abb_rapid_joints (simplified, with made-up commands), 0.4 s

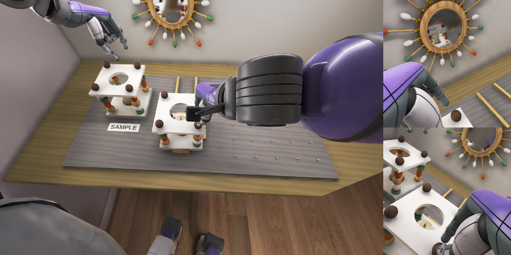R joints 113 25 -95 133 -131 72 -91, 356 80 173, -9 15 -98, 86 50 0, 0, tips 15 37 124, 16 57 125, 6 43 74, -10 40 66. L joints 80 93 -54 114 88 -50 38, 468 363 229, 5 -33 -94, -99 -14 0, 24, tips 15 -20 124, 15 -74 125, 6 -44 74, -10 -40 66. Torso joints 445. Base. Head 20 59. Camera 144 23 493, 48 18 -86, 34 -94 0
T_ROB_R: MoveAbsJ [113.1,24.7,-94.9,133.4,-130.5,72.5,-91.3], v10, fine, tool0;
T_ROB_R: g_MoveTo 0.0;
T_ROB_R: Set_thumb [15.2,37.2,124.3];
T_ROB_R: Set_index [16.3,56.7,125.4];
T_ROB_R: Set_middle [6.3,43.3,74.4];
T_ROB_R: Set_ring [-9.8,40.4,66.1];
T_ROB_L: MoveAbsJ [79.9,93.3,-53.6,114.1,87.8,-49.9,38.0], v10, fine, tool0;
T_ROB_L: g_MoveTo 24.4;
T_ROB_L: Set_thumb [15.1,-19.6,124.1];
T_ROB_L: Set_index [14.8,-74.5,125.4];
T_ROB_L: Set_middle [6.5,-43.6,73.8];
T_ROB_L: Set_ring [-9.9,-40.5,65.9];
Set_torso [444.9];
Set_base [0.0,0.0,0.0];
Set_head [20.1,59.0];

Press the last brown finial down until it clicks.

T_ROB_R: MoveAbsJ [112.8,24.7,-95.1,133.3,-131.1,72.4,-91.2], v10, fine, tool0;
T_ROB_R: Set_thumb [15.2,41.5,123.4];
T_ROB_R: Set_index [16.6,52.4,124.5];
T_ROB_R: Set_middle [6.2,43.3,74.5];
T_ROB_R: Set_ring [-9.8,40.4,66.2];
T_ROB_L: g_MoveTo 24.1;
T_ROB_L: Set_thumb [14.8,-20.1,123.8];
T_ROB_L: Set_index [14.6,-74.4,125.3];
T_ROB_L: Set_middle [6.5,-43.7,74.0];
T_ROB_L: Set_ring [-9.9,-40.5,66.0];
Set_base [-0.1,-0.1,0.0];
Set_head [20.1,58.9];
